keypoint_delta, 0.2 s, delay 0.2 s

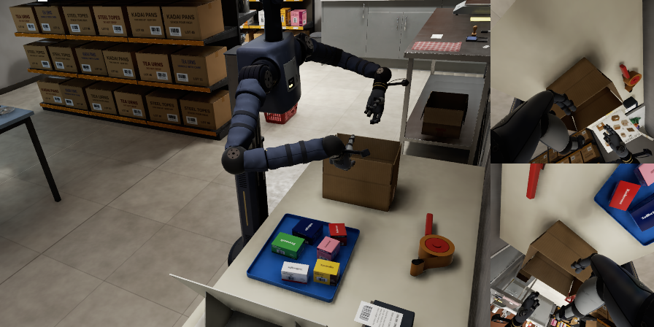R 326 732 1326, 47 2 88, -1 100 -2, 85, tips 15 -3 125, 22 99 126, 5 95 127, -12 47 102, -20 38 84. L 489 730 1626, -48 1 -88, -1 -100 -1, 50, tips 15 -14 125, 24 -79 125, 6 -79 125, -10 -40 66, -21 -39 60. Base. Camera 1786, -4 49 87, 100 9 0

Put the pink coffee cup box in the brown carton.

R500500500500489500500511500t500491498i499507498m499512499r499560520l493565520 L500500500500495500500504500t500500500i500500500l500500500 B500500500
